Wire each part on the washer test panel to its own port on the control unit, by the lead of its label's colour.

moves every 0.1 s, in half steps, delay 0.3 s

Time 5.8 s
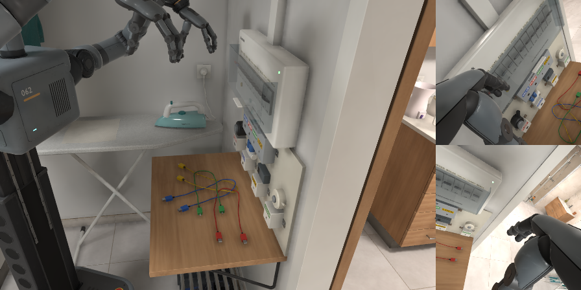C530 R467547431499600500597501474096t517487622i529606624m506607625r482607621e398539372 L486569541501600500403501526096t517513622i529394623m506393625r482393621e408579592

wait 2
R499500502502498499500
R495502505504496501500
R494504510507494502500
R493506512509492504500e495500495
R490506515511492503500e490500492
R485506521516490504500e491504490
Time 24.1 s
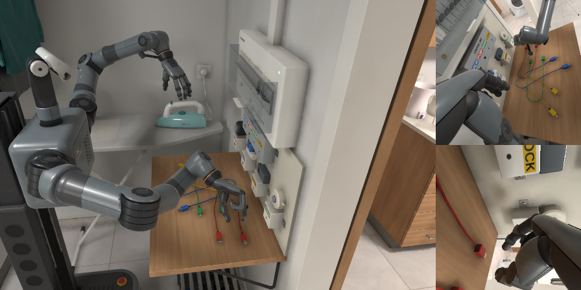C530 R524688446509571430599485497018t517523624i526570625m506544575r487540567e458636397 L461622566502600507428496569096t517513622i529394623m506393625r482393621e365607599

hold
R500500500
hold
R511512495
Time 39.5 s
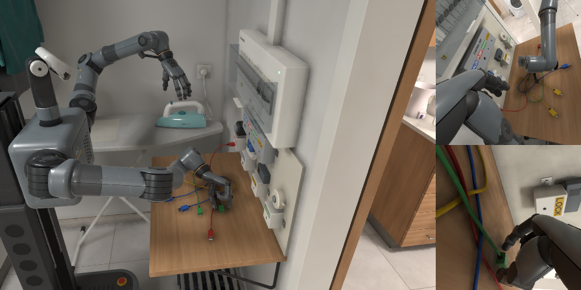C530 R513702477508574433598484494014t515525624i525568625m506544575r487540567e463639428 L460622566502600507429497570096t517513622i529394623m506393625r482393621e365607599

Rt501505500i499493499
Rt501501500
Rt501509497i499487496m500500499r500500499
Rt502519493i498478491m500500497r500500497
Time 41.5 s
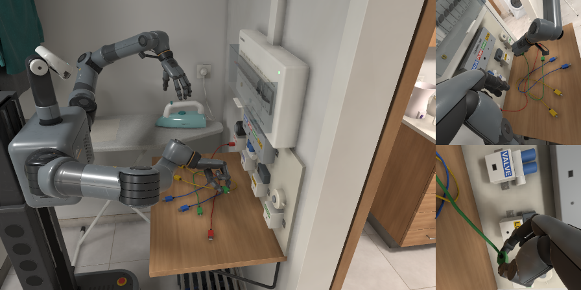C530 R515678474547574453584477549004t516531623i525560625m506545564r486543556e459621401 L461622566502600507429497570096t517513622i529394623m506393625r482393621e364606599

R520492445503466497500t506526490i498474487e438488426
R521492447503466497500
R522490446503464497500
R522490446503464497500
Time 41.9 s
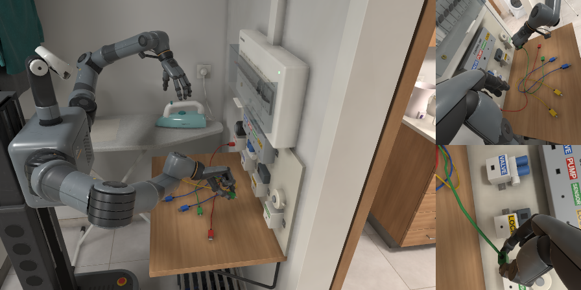C530 R520676463560573468568474569003t514532623i525559625m506545564r486543556e448619382 L460622566502600507429497570096t517513622i529394623m506393625r482393621e364606599

R522490444503464497500
R524490450503464497500
R528494457503464497500
R533500468501466498500
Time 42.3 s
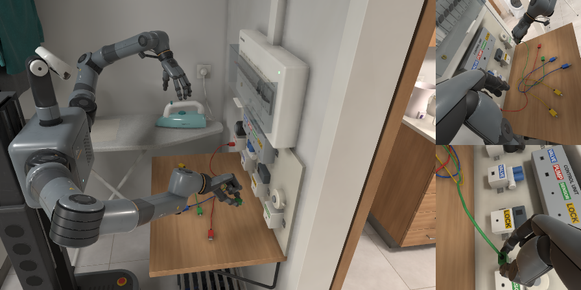C530 R525673452568572487546471584003t513532623i525559625m506545564r486543556e435618368 L460622566502600507429497570096t517513622i529394623m506393625r482393621e364606599

R541506483501470498500t509525490i498474488
R534506497502478499500
R517504502502490499500
Rt507522492i498476489
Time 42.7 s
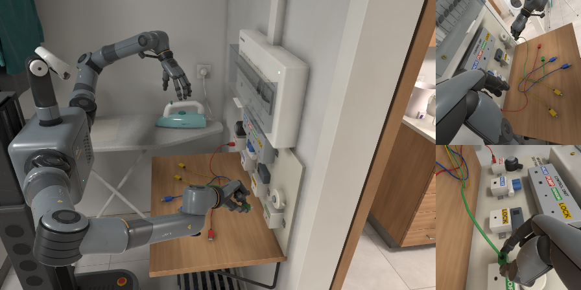C530 R531672444571570506522469593003t513532623i525559625m506545564r486543556e428624362 L460622566502600507429497570096t517513622i529394623m506393625r482393621e364606599

Rt507515496i499483493
R498498501t506511497i499486495
hold
Rt504513496
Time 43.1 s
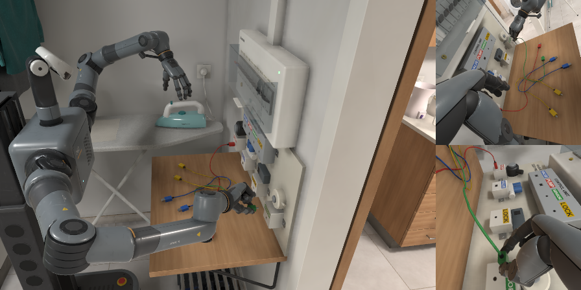C530 R535673444571570512515468594003t515533623i525560625m506545564r486543556e430631363 L461622566502600507429497570096t517513622i529394623m506393625r482393621e364606599

R502502499500498500500
R510514491494490500500
R522528483487484499500
R526532482485484500500
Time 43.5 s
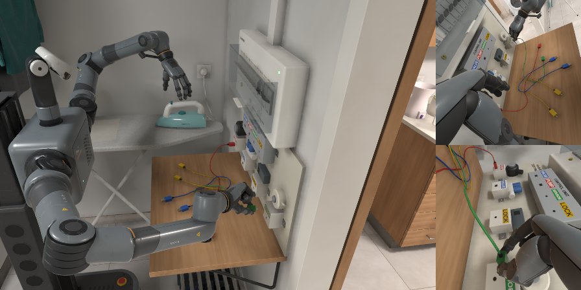C530 R535673444571570512515468594005t518531624i525560625m506545564r486543556e430631363 L461622566502600507429497570096t517513622i529394623m506393625r482393621e364606599

R522530483487486499500
R514516490494492500500
hold
Rt502513496i499487495
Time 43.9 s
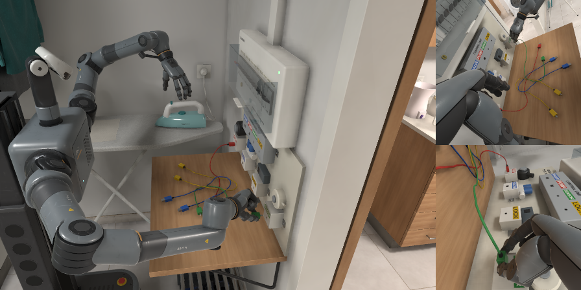C530 R539679441570570514505476597005t518531623i525560625m506545564r486543556e433633365 L461622566502600507429497570096t517513622i529394623m506393625r482393621e364606599

R498500499
hold
hold
R502498499498496499500
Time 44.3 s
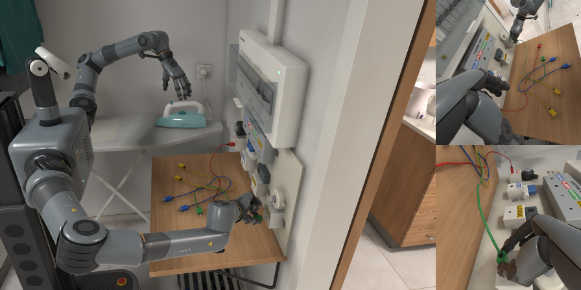C530 R540680440569571514502478598005t517531623i525560625m506545564r486543556e435634366 L460622566502600507429497570096t517513622i529394623m506393625r482393621e364606599

R504498499495494495500
hold
R504500501
R504500501
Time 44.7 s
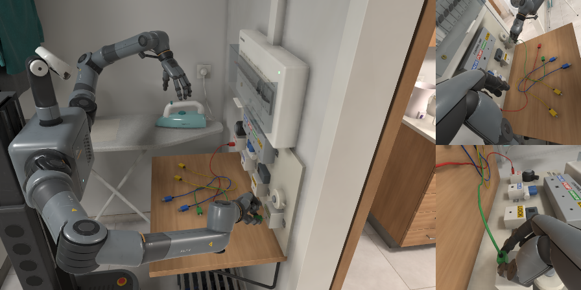C530 R540680440570570515500479598005t517531623i525560625m506545564r486543556e435634366 L461622566502600507429497570096t517513622i529394623m506393625r482393621e364606599

R507500502
R509500502
R511500501
R513500501t502514496i499486495
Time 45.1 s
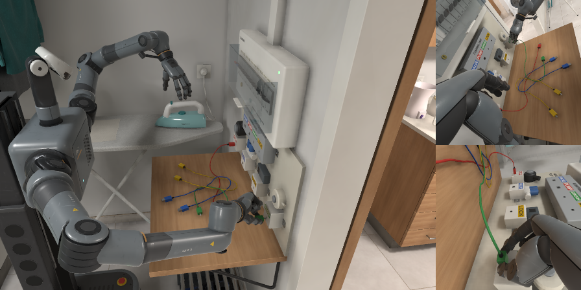C530 R542680440570570514499480598005t517531623i525560625m506545564r486543556e436634367 L461622566502600507429497570096t517513622i529394623m506393625r482393621e364606599

R515502500t502517495i499483494
Rt501520494i498481492
Rt502522493i498478491
Rt502524491i498476489
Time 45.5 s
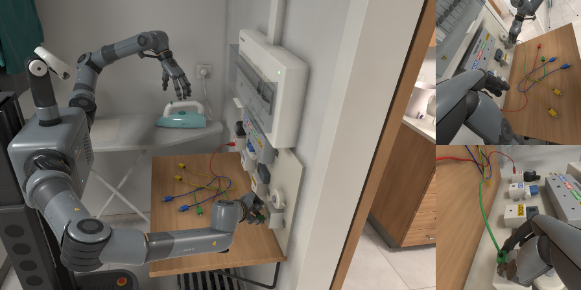C530 R543680441570570515499480598005t517531623i525560625m506545564r486543556e437635368 L460621566502600507429497570096t517513622i529394623m506393625r482393621e365606599

R510502499t504526490i498474488
hold
hold
R516502500
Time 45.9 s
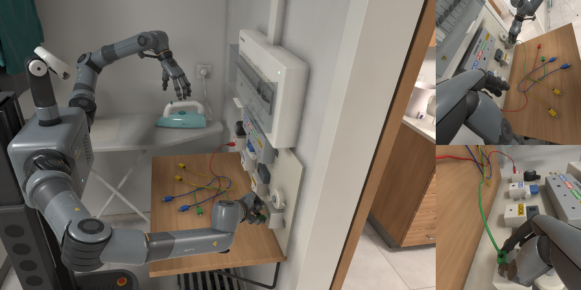C530 R543680440570570515499480598004t515532623i525559625m506545564r486543556e437635368 L460621565502600507429497570096t517513622i529394623m506393625r482393621e365606599

R523504500
R525504501
R525504501
R522504498
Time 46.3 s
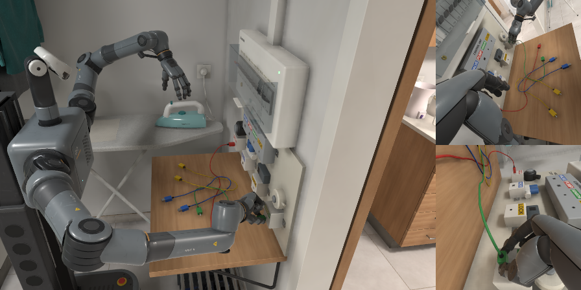C530 R543680440570570515499480598003t515532623i525559625m506545564r486543556e437635368 L460621565502600507429497570096t517513622i529394623m506393625r482393621e365606599

hold
hold
R518504499
R510502499
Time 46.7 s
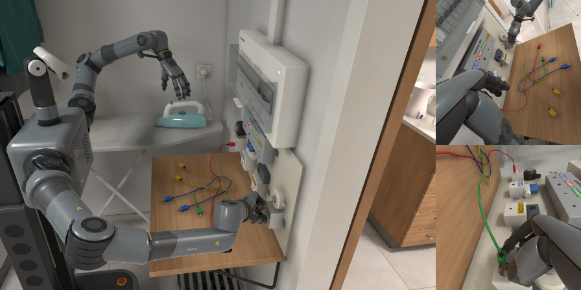C530 R545680441570570515499480598003t516532623i525560625m506545564r486543556e439636370 L459621566503600507429497570096t517513622i529394623m506393625r482393621e364606599

R504500499
R502500499
hold
hold
R504498499
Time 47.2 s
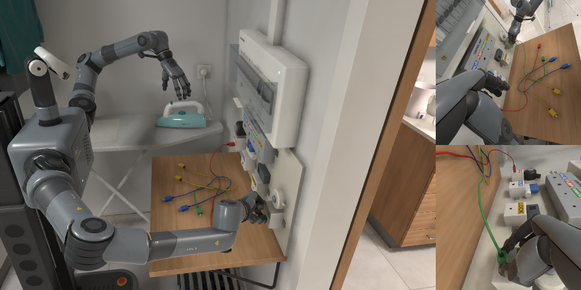C530 R544680441570570515499480598003t515532623i525560625m506545564r486543556e438635369 L460621566502600507429497570096t517513622i529394623m506393625r482393621e364606599

Lm500507500r500502500
L502500499m500533495r502520501
Lm500556474r504551488
Li500501500m500552458r505563459
Lm500530460r503545449
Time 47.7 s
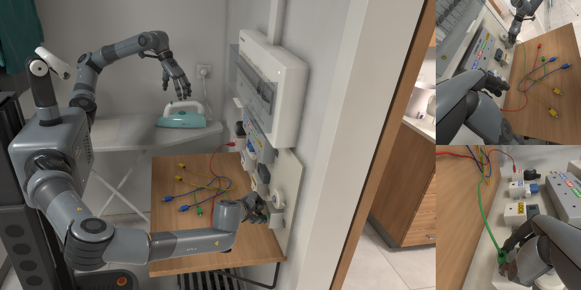C530 R544680441570570515499480598003t515532623i525560625m506545564r486543556e438635369 L460622566502600507429497570096t517513622i529394623m506394625r482393621e364606599

Lm500510477
hold
Lm500501494r500501494
R504500501t504519493i498479491 L501500502t500497501i499508502r500499496
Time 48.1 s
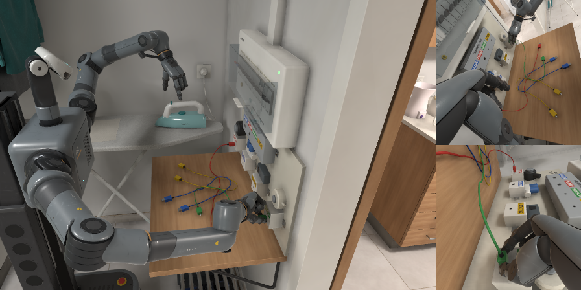C530 R544680441570570515499480598003t515532623i525560625m506545564r486543556e438635369 L460621566502600507429497570071t517513622i529395624m506454587r487458586e365606599

Rt501507499i499493498 Lt500492502i499513502
R504498499t500499500i500501500 L500500500t500488502i499516501r500499498
Rt500499500i500501500 Lt500490501i499511500
Rt500499500i500502500 Lt500489500i499510500
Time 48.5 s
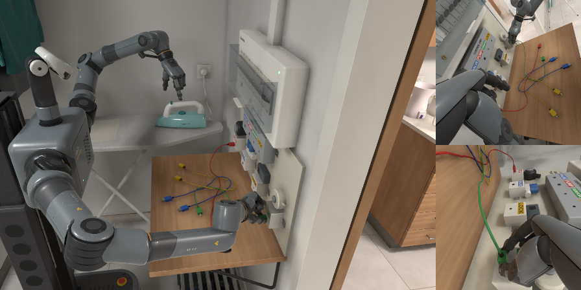C530 R544680441570570515499480598003t515532623i525560625m506545564r486543556e438635369 L460621566502600507429497570069t517513622i529396624m506456576r487461569e365606599

Rt500498500i500502500 Lt500490500i499511500
Rt501495500i501506500m500500502r500499502 Lt500490500i499511500
Rt501491500i501510499m500499506r500499505 Lt500490500i499511500
Rt501494500i500507499m500500506r500499505 Lt500491500i500505500
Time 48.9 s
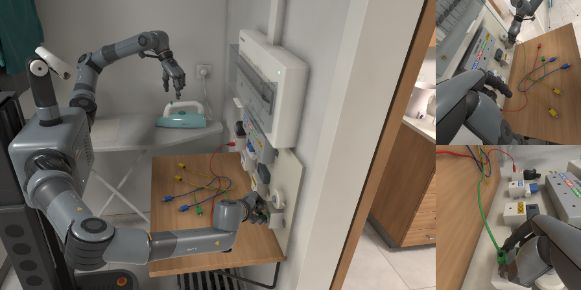C530 R545680441570570514499480598007t515530623i525562626m506545564r486543556e438635369 L460622566502600507429497570048t517500624i527413625m506456575r487460567e364606599

Rm500500506r500499505 Lt500492500i500506500
Rt501499500i500499500m500500506r500499505 Lt500492500
Ri500499500r500499505 Lt500496500i500502500
Rr500499504 Lt500495499i499508498m500500499r500500499
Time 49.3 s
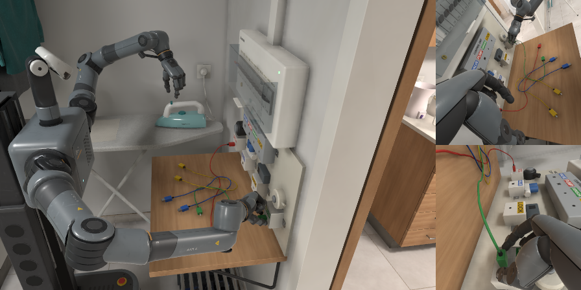C530 R545680441570569514499480598018t516523623i526571625m506544568r487542560e438635369 L460621566502600507429497570030t517488624i526426625m506456575r487460567e364606599

Lt500499500i500501500m500499500r500501500
Rm500500501 Lt500496499i500503499m500499500r500501500
Lt500488498i499509498m500500498r500500498
R498498501 L499502498500496500500t499498500i500498500m500501500r500499500
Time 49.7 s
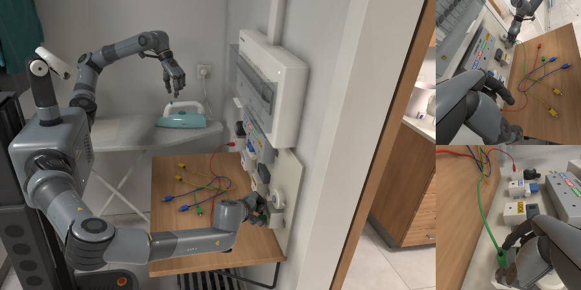C530 R545680441570569514499480598018t517522623i526570625m506544574r487541566e438635369 L460621566502600507429497570020t517481624i526430625m506456575r487460566e364606599

R481484497 L503516487506486500500
R463466494501502502500 L505532474513474501500t500505501
R450444491499506513500 L505538465516466500500m500500501r500500501
R441430489500510523500 L505540465516466498500
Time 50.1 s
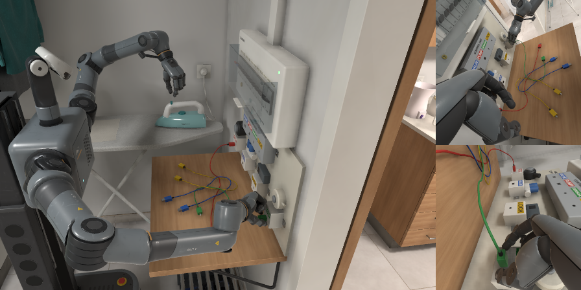C530 R545680441570570514499480598018t517522623i526570625m506544575r487540567e438635369 L461622566502600507428497569009t517473623i525437623m506456573r487460565e364606599

R434422485499514527500 L507540467516466498500
R428422480498514530500 L508542469516466500500
R427424475498516530500 L510542468516466500500
R426426471498516532500 L509542466516466498500
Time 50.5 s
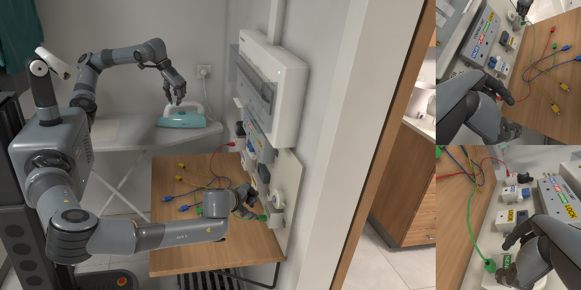C530 R534669439565575511506481598018t517522623i526570625m506544575r487540567e431623364 L462629559499598518414490550017t517477624i526430625m506457575r487460567e365606599

R425426469498516532500 L509540464516466498500
R427424468496514532500 L509538466516466498500
R427424468496514532500 L509540466516466498500
R427426468498516532500 L509540466516466500500
